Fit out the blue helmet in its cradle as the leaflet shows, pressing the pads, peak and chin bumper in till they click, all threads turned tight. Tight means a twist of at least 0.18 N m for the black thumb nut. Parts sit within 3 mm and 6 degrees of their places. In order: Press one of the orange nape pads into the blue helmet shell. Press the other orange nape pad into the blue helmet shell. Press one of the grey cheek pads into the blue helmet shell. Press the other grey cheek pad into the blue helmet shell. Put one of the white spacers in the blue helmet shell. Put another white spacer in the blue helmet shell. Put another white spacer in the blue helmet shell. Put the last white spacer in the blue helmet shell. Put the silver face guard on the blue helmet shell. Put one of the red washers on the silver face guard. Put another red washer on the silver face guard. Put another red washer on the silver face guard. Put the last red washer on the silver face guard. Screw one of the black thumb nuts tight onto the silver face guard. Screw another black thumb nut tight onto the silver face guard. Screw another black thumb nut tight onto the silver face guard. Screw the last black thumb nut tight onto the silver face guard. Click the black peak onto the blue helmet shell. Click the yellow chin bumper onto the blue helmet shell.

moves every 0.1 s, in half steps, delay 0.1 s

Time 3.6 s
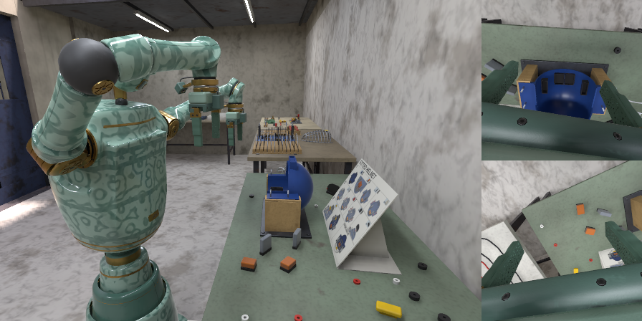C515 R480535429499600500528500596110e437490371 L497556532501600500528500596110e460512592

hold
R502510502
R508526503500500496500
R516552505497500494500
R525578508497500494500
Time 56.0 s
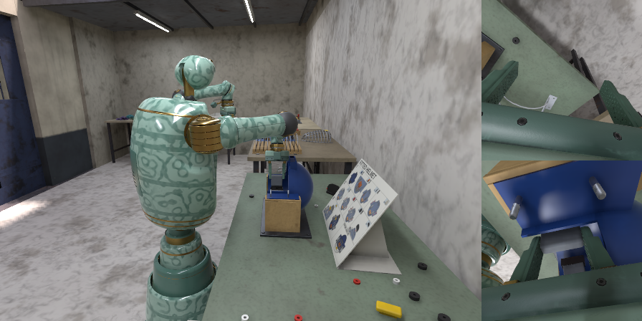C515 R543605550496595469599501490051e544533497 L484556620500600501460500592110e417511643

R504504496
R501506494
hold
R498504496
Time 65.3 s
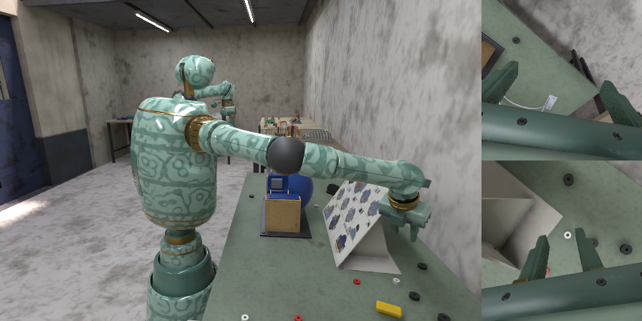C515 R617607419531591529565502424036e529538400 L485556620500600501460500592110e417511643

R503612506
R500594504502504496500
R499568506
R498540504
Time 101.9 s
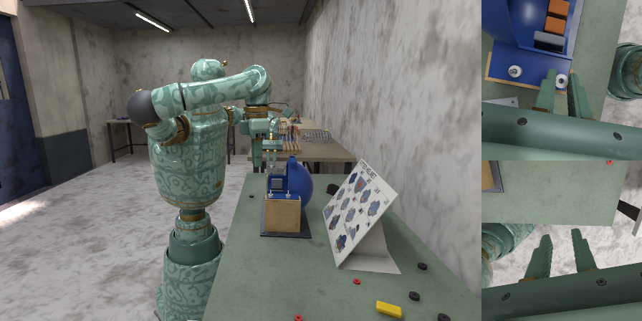C515 R513553431500600500515500401027e443511419 L539594566496590456401501511016e534540662

hold
hold
L500500502498500500500
L502502502
L502506504496500500500
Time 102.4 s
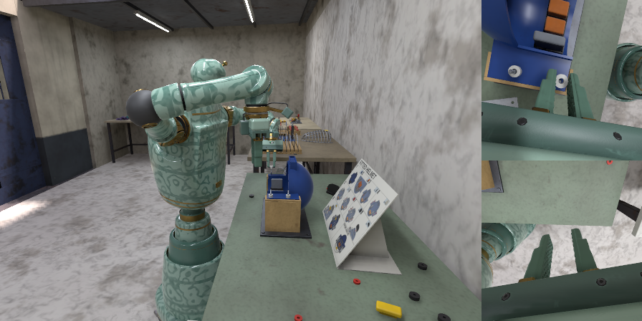C515 R513553431500600500515500401027e443511419 L540594566496589455401501511016e533540662

L500510504
L500516502e498498502
L500520500
L500528500
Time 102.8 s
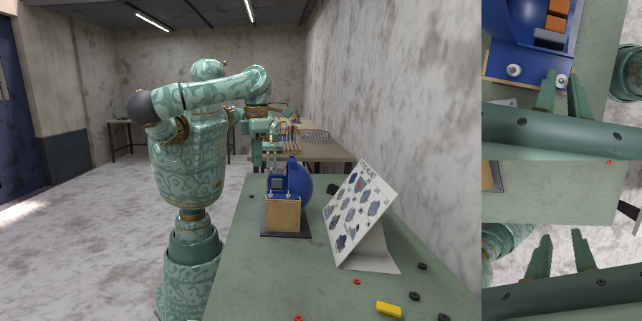C515 R513553431500600500515500401027e443511419 L540597567496589454401501511016e532540663

L500534500
L500528500
L500518500
L500508500
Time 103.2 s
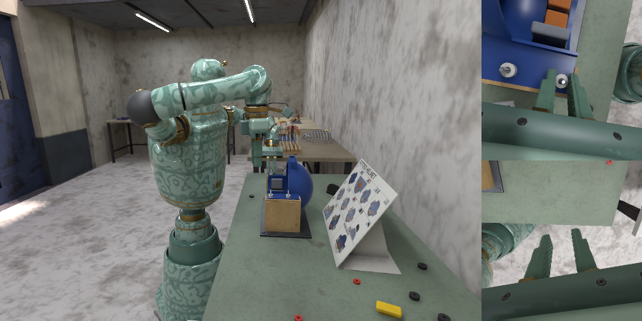C515 R513553431500600500515500401027e443511419 L540603567496589454401501511016e533542662

hold
hold
L500502500500498500511
hold
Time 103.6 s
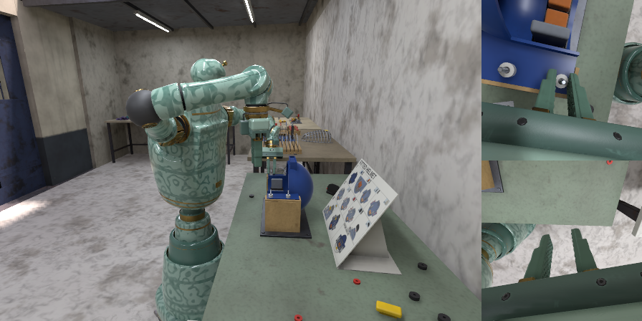C515 R513553431500600500515500401027e443511419 L540603567496589454401501511021e533542662

hold
hold
L500490500
L500472500
L500446502502496500500
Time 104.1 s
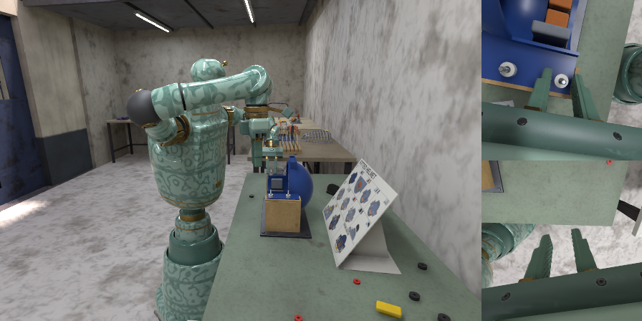C515 R513553431500600500515500401027e443511419 L540601567496589454400501510027e533542663

L500422504504486500500
L513416509506474499500
L530430519508468501500
L547444530510464501500
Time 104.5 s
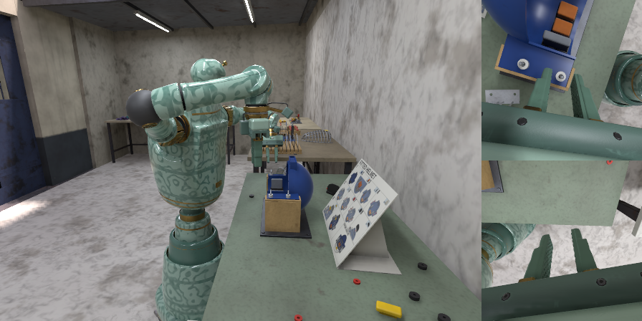C515 R513553431500600500515500401027e443511419 L542587568502590457400501497027e532537663

L556454537510462501500
L556464541508462501500
L552472544508464503500
L546480546510464503540
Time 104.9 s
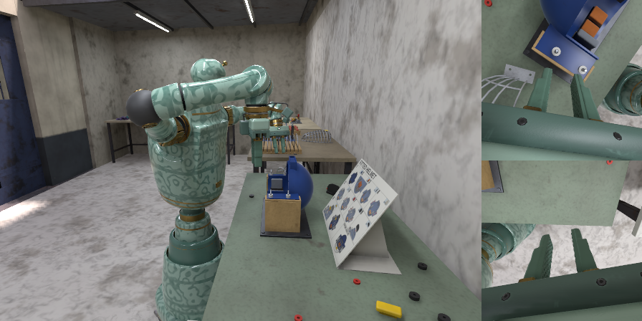C515 R513553431500600500515500401027e443511419 L553578576512593464405501470027e530533665

L540488547510464503540
L536494547508462503530
L534496547509462505500
L532498547509462505500
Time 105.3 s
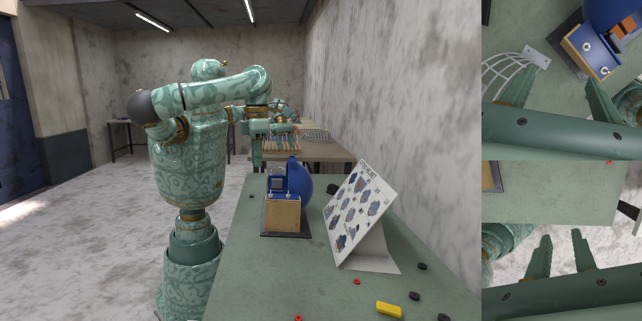C515 R513553431500600500515500401027e443511419 L561575586517595474416500446069e527532667

L530500547509464505500
L528502548509464505500
L527504550507464507500
L529506552507462507500
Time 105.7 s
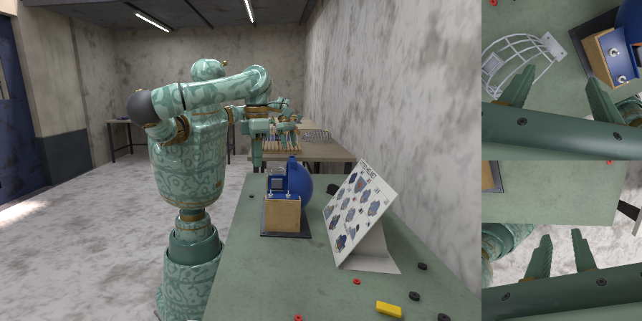C515 R513553431500600500515500401027e443511419 L567576596519597484433500425069e526532669

L531508551507462507500
L531510553505464508500
L533514557505464508500
L536520563505464508500
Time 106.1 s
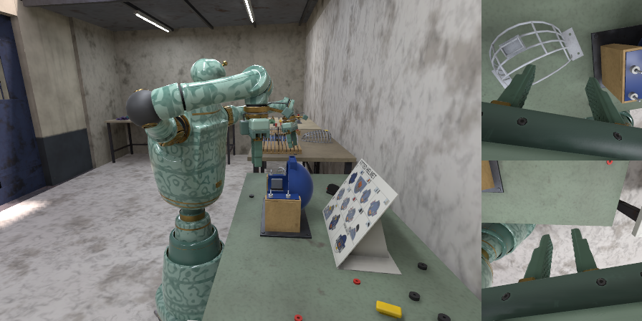C515 R513553431500600500515500401027e443511419 L574577608516598492456500410069e524533670

L542530569505462510500
L544538570503462510500
L544544568503464508500
L537548559503464508500
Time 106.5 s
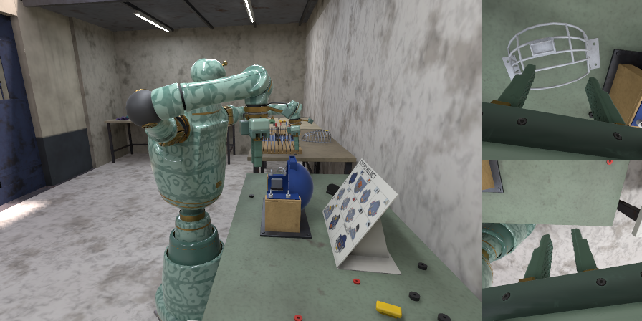C515 R513553431500600500515500401027e443511419 L583585624510600498485500401069e523534671

L526548542501464508500e510502495
L514546523501464508500e511498493
L505544510501464508500
L498542500499470508500
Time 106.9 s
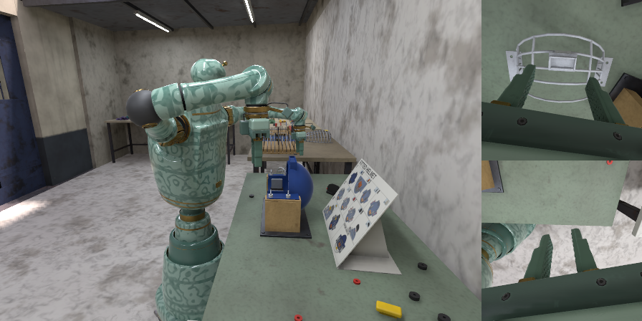C515 R513553431500600500515500401027e443511419 L587594630504600500508500400069e524535670

L498538498498482504500
L500528500500490502500
hold
hold
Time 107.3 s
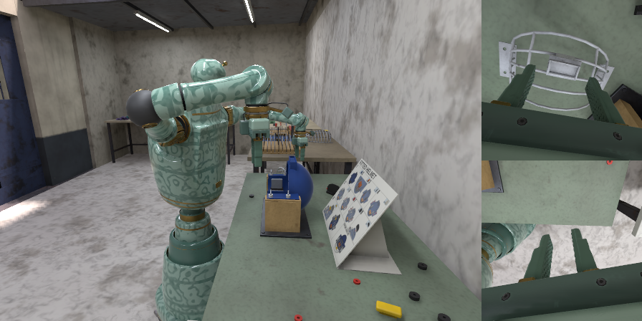C515 R513553431500600500515500401027e443511419 L587601630500600500521500402069e527536668

hold
hold
L498516498
L496532496
L496542496
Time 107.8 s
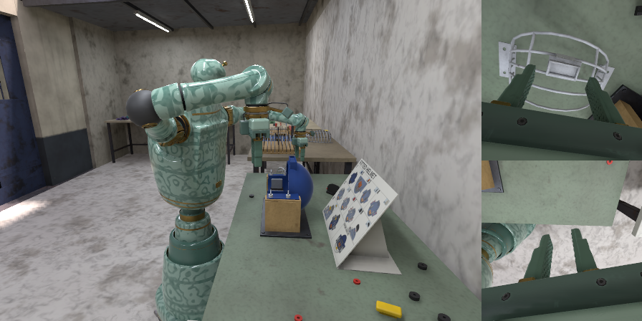C515 R513553431500600500515500401027e443511419 L586602630501600500520500402069e527536668

L498542498
L498536498
L500524500
L500512500
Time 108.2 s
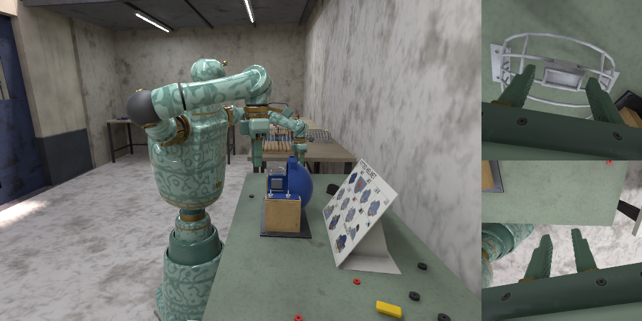C515 R513553431500600500515500401027e443511419 L586611629500600500520500402069e528538667

hold
hold
L500498500500500500460
L500498502500500500460
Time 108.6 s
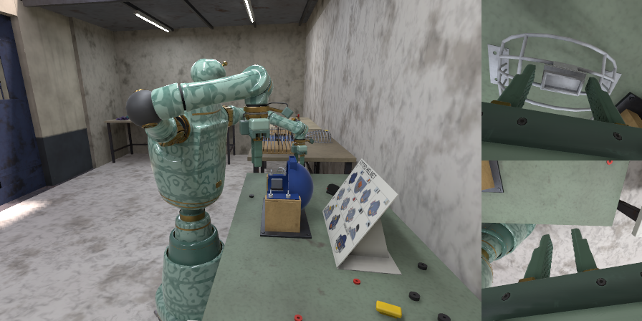C515 R513553431500600500515500401027e443511419 L586612629501600501520500402069e528538667

L500500502500500500460
L500498500500500500490
L500498500500500500490
L500498500500500500490
hold
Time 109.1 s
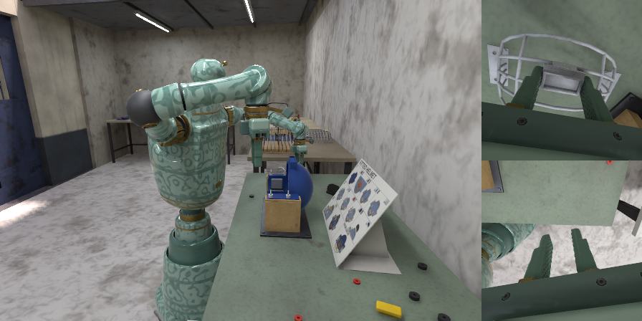C515 R513553431500600500515500401027e443511419 L586612629501600500520500402050e528538667

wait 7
L498476500
L498456500500496500500
L500436500498484500500
L498426498498470500500
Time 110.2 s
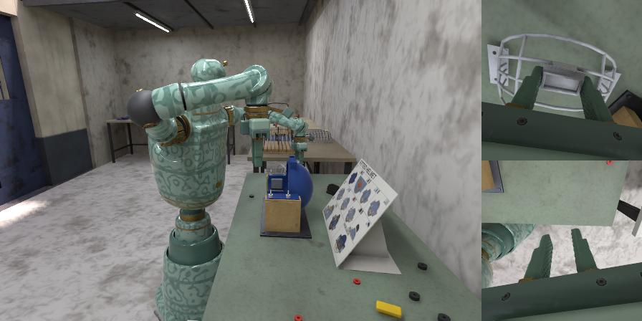C515 R513553431500600500515500401027e443511419 L586607629501600501523501403050e527538668

L500424498500464500500
L498428496500462502500
L493432491498462502500
L486432481498462500500
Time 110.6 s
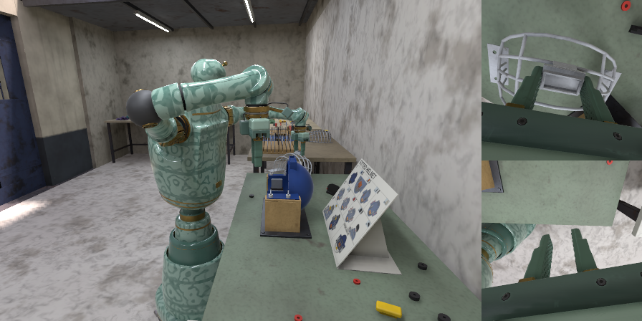C515 R513553431500600500515500401027e443511419 L586592629500600501548501412050e526535669

L479432468498462500500
L472434454498462502500
L462436439498464502500
L453438428498464502500e517472486
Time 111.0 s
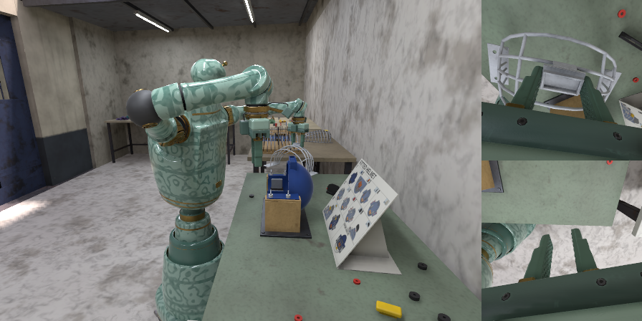C515 R513553431500600500515500401027e443511419 L581579622500600500570500429050e526532668

Re500498500 L447440420498464502500e520468480
L444444417498462502500e522466474
L442450417498462502500e525466470
L443452419498462502500
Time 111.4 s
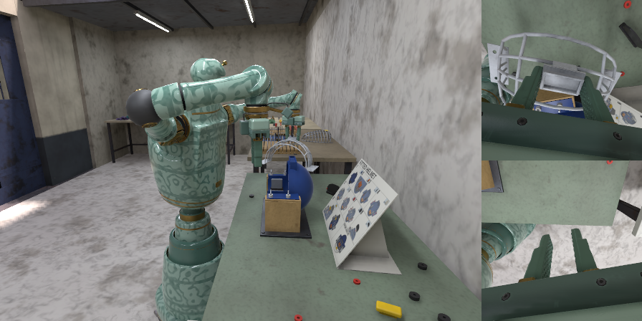C515 R513553431500600500515500401027e443511419 L569567603500600500589500455050e531524663

L443456425498464502500
L443456425498464502500
L443460427498462502500
L445462427498462502500
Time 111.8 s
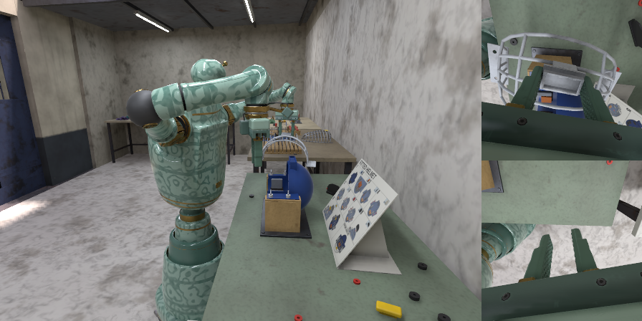C515 R513553431500600500515500401027e443512419 L560560590500600500597500477050e535518658

L445462429498462502500
L448464430498464502500
L450468434498464502500
L452470436498462502500
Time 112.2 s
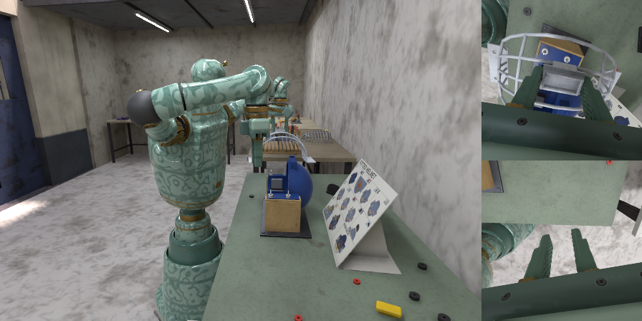C515 R513553431500600500515500401027e443512419 L549553575500600499600500505050e539507648

L454474438498462500500
L456476440496462500500
L461480441496462500500
L465482445498462500500
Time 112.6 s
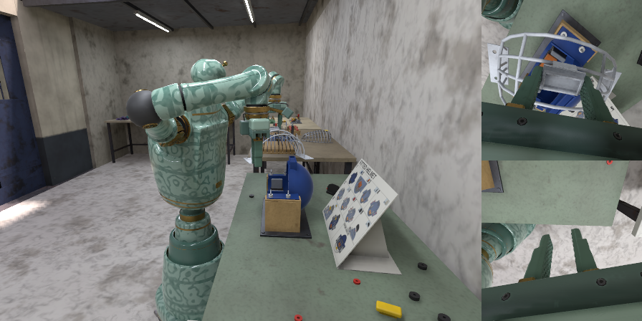C515 R513553431500600500515500401027e443512419 L539548561500600498593500536050e540494634

L469486447498462500500
L471490448498462498500
L474494454498462498500
L476496458498462500500
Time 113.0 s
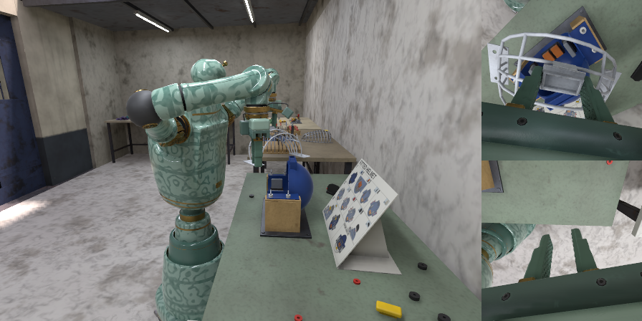C515 R513553431500600500515500401027e443512419 L534547551501600498581500558050e538488625

L480498460498462500500
L482502461498464498500
L485506463498464496500
L485508465498464498500
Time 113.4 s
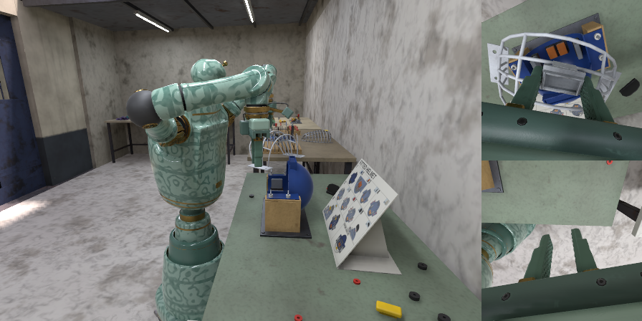C515 R513553431500600500515500401027e443512419 L530547543502600498562500578050e536482616

L485510467498462498500e499494462
L487512469498462498500
L489516471498464498500
L490522477500464498500e499498468
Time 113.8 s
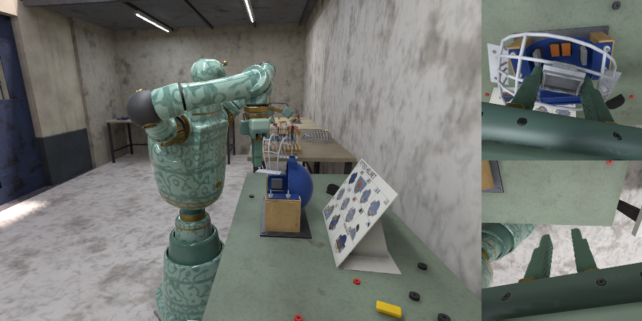C515 R513553431500600500515500401027e443511419 L527551536503600498537501593050e534480608

L493536487500464498500e510510473
L495548494500468498500e512514479
L500548500498480500500e509512485
L500538502500490500500e507510487
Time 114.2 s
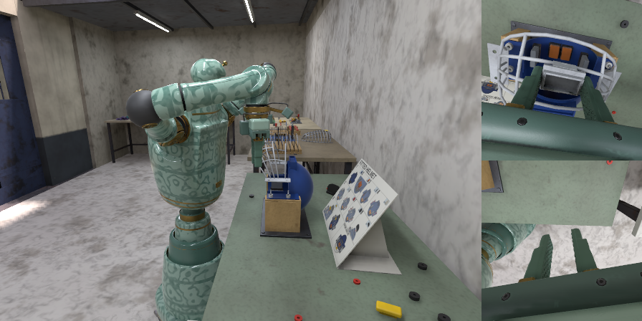C515 R513553431500600500515500401027e443512419 L526561533504600498512501599050e536482601

L498518502
hold
hold
L500494500
L500496500500500496500
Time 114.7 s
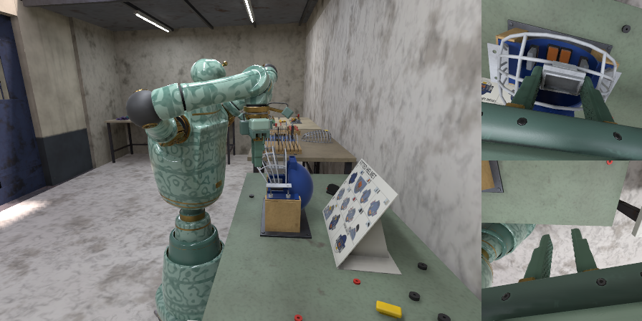C515 R513553431500600500515500401027e443512419 L526564533503600499511501599050e537483600

L502500500
L502502502
L502504502502500500500
L502504502
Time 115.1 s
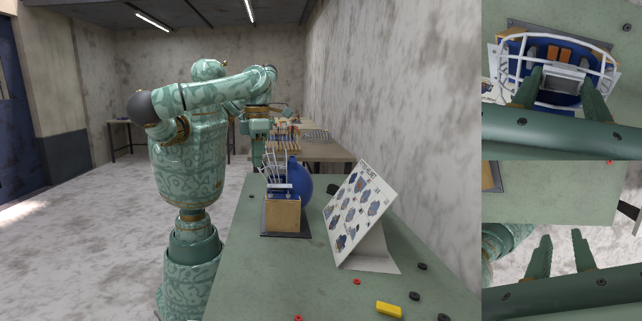C515 R513553431500600500515500401027e443512419 L527565533504600499511501599050e537483600

L502502502
hold
L498496502500500500500
hold
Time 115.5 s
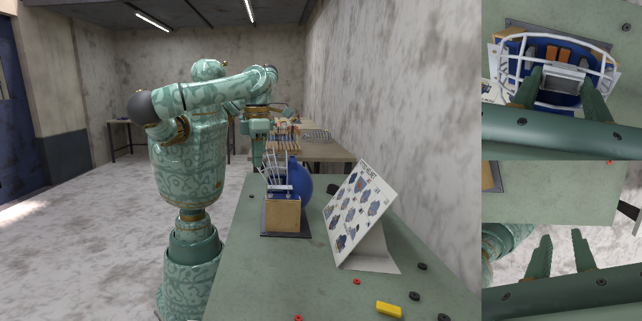C515 R513553431500600500515500401027e443512419 L527566534504600500511500599050e538483599

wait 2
L498498500
L496502500
L496504500
L496506500
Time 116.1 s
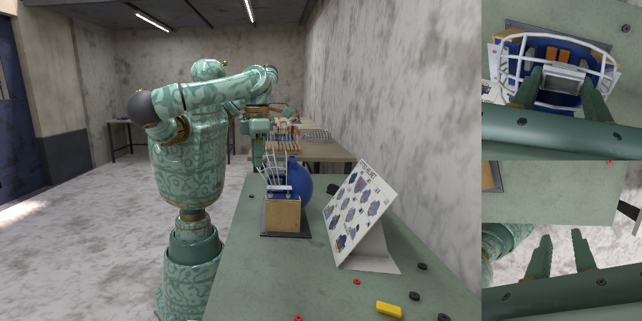C515 R513553431500600500515500401027e443512419 L527566534503600500511500599050e538484599

L498506500
L500506502
L500508502
L500510500
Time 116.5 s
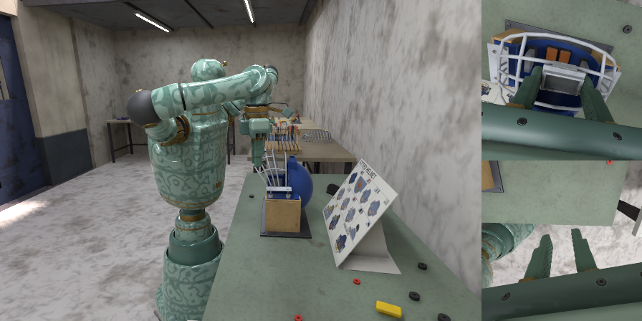C515 R513553431500600500515500401027e443512419 L526568534504600499511501599050e538484599

L500510498
L500506500
L500506502
L500506502
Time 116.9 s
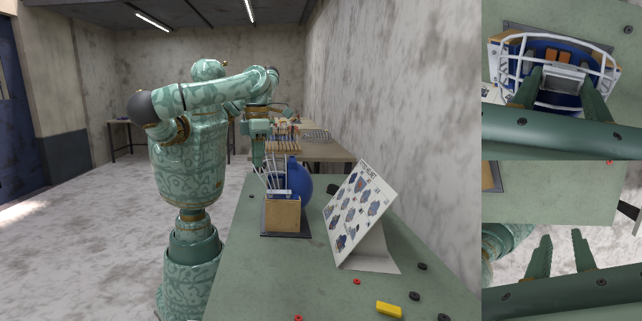C515 R513553431500600500515500401027e443512419 L526571534503600500511500599050e539486598

L500506500
L498506500
L498504500
L500506500
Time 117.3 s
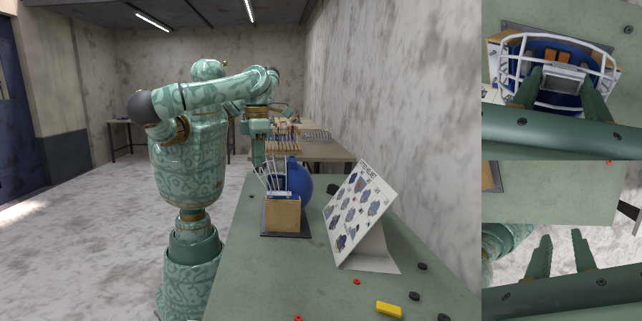C515 R513553431500600500515500401027e443512419 L526572534504600500511499599050e539486597

L500496500500500500500
hold
hold
hold
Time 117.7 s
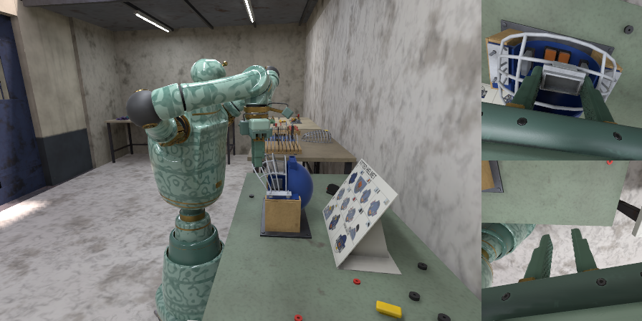C515 R513553431500600500515500401027e443512419 L526572534504600500511499599050e539486597

hold
hold
L500500500498500500513
hold
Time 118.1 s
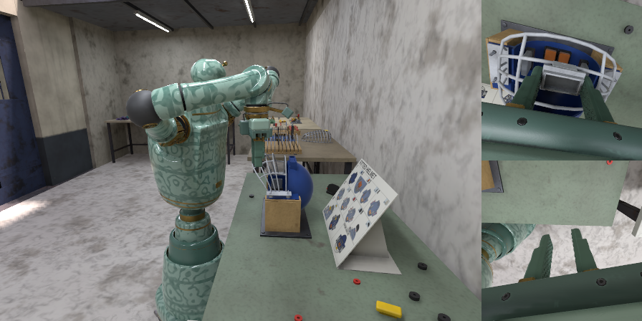C515 R513553431500600500515500401027e443512419 L526572534504600500511499599052e539486597

hold
hold
L500490500
L500474500
L507452509500500498500
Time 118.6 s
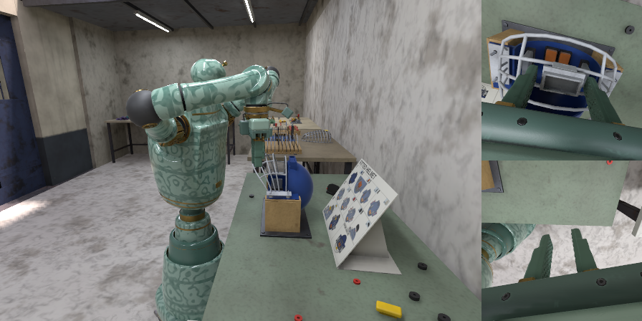C515 R513553431500600500515500401027e443512419 L526572534504600500511500599063e539486597

L520432522499500494500
L538434543499500492500
L554452563499500490500
L563472577499500490500
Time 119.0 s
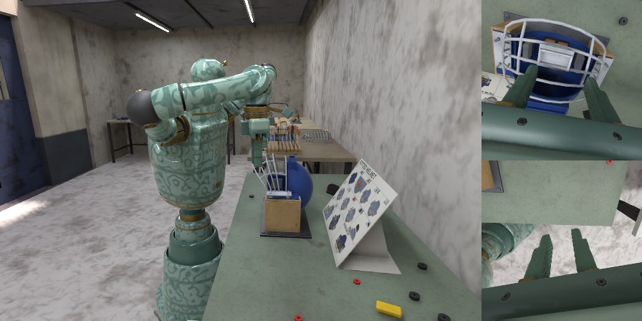C515 R513553431500600500515500401027e443512419 L532558540508600499511501599063e536481611

L566478582499500490500
L568480584499500492500e505538600
L568482584499500492500e505548596
L568484584501500490500e496544589
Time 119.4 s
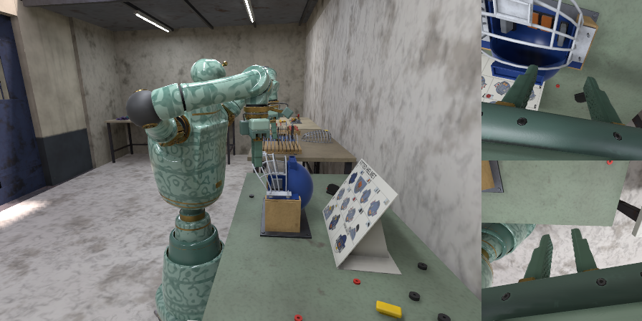C515 R513553431500600500515500401027e443512419 L544554555513599497511501599063e536485627

L570484584501500490500e489542581
L569484580501500492500e495554575
L572486582499500492500
L573488580
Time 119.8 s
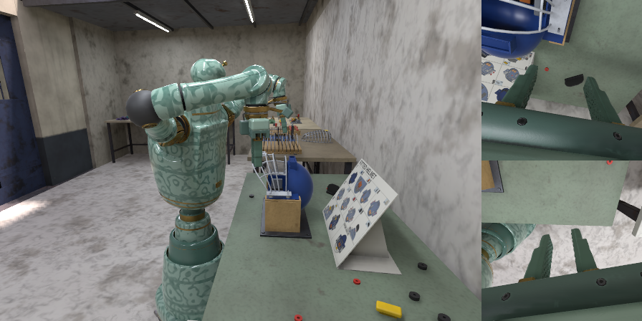C515 R513553431500600500515500401027e443512419 L558551572519598497511501599063e534495645

L575488580501498494500
L573488576501498494500
L571486572499500492500
L560488561499500494500
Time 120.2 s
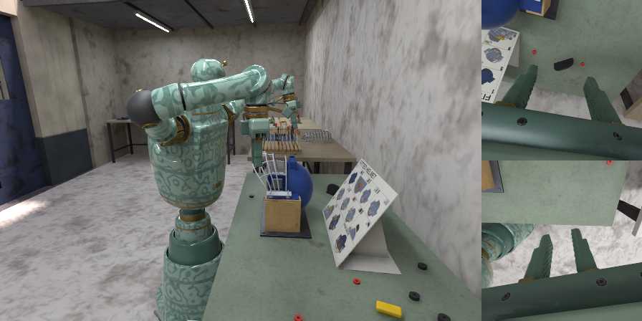C515 R513553431500600500515500401027e443512419 L573548588523597496511501599063e531505656

L542490544
L524494524502500496500
L509496509
hold
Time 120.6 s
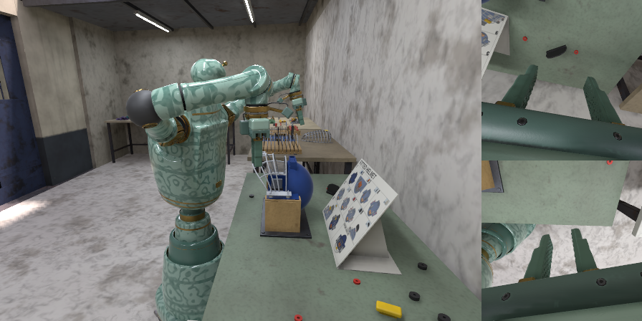C515 R513553431500600500515500401027e443512419 L582546598525597496511501599063e530509659

hold
L500500500
hold
hold
L500500500
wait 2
R500504500 L500506500
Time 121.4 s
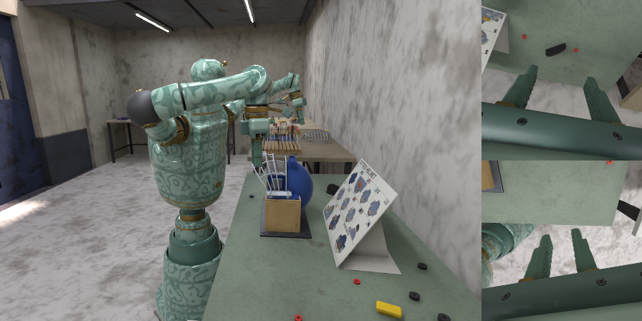C515 R513553431500600500515500401027e443512419 L582546599526596496511501599063e530509660

R502518500e506528495 L502520498e510530499
R502538500e509556489 L502538498500500502500e518558498
R502554498500500502500e509570487 L504552500e520574500
R502556498e509568487 L502556500e516572503
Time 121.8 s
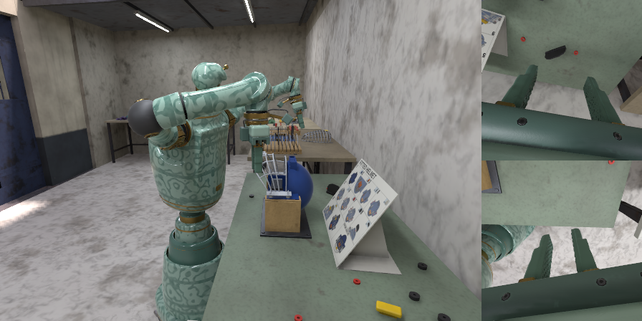C515 R513559431500600500515500401027e444517418 L582552598525597496511501599063e532515660

R498550500e507564489 L498552500e514568503
R498544502e505560490 L496544500e514564501
R498536502e505558491 L498536502e514562501
R498524500e505550491 L498524500e514552499
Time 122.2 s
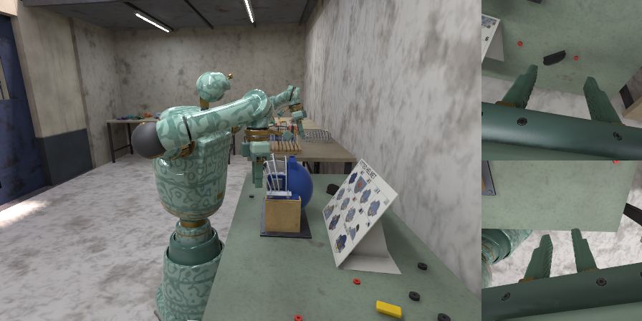C515 R513569431499600500515500401027e445531416 L582562598526597496511501599063e535530660

R496508500e504528496 L496508500e510532499
L496498502500500498500e500508502
R498498502 L498498502
hold
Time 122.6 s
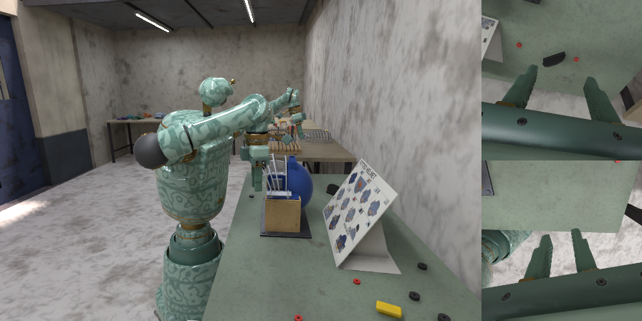C515 R513571431499600500515500401027e446537415 L582564599527596496511501599063e536537660

R502502500500500500500
R502506496
R505518486500498500500
R513536471500496500500
